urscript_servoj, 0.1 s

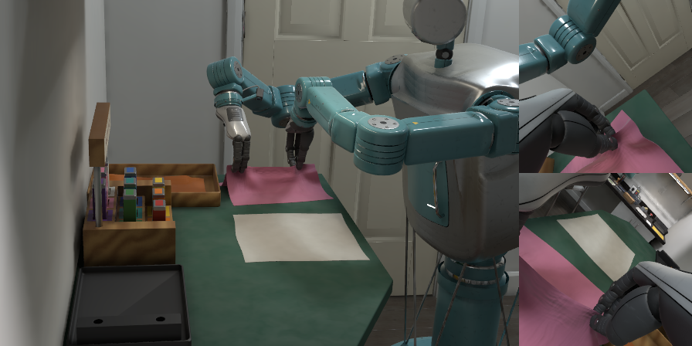R joints 84 24 -44 82 85 -91 -38, 594 -90 859, 0 0 -100, 6 100 0, 0, tips 18 38 122, 21 52 124, 5 45 125. L joints 105 13 -82 103 89 -61 1, 446 -96 856, -1 1 -100, -2 100 1, 0, tips 16 -48 124, 21 -61 124, 5 -55 126. Torso joints 131. Base. Camera 1045 1520 1416, -28 -90 -32, -96 28 4
servoj([1.4723, 0.4122, -0.7754, 1.4281, 1.4901, -1.5852, -0.6691]) # right
rq_move(255) # right
set_thumb([0.018, 0.038, 0.122]) # right
set_index([0.021, 0.052, 0.124]) # right
set_middle([0.005, 0.045, 0.125]) # right
servoj([1.8369, 0.2353, -1.4361, 1.8046, 1.5486, -1.0657, 0.0229]) # left
rq_move(255) # left
set_thumb([0.016, -0.048, 0.124]) # left
set_index([0.021, -0.061, 0.124]) # left
set_middle([0.005, -0.055, 0.126]) # left
set_torso([0.131])
set_base([0.000, 0.000, 0.0000])

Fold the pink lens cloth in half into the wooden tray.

servoj([1.4840, 0.4097, -0.7721, 1.4254, 1.4949, -1.5946, -0.6629]) # right
set_thumb([0.017, 0.051, 0.118]) # right
set_index([0.020, 0.044, 0.120]) # right
set_middle([0.004, 0.041, 0.122]) # right
servoj([1.8461, 0.2341, -1.4265, 1.8030, 1.5593, -1.0748, 0.0235]) # left
rq_move(254) # left
set_thumb([0.017, -0.064, 0.117]) # left
set_index([0.020, -0.054, 0.121]) # left
set_middle([0.005, -0.047, 0.122]) # left
set_base([0.000, 0.000, -0.0005])
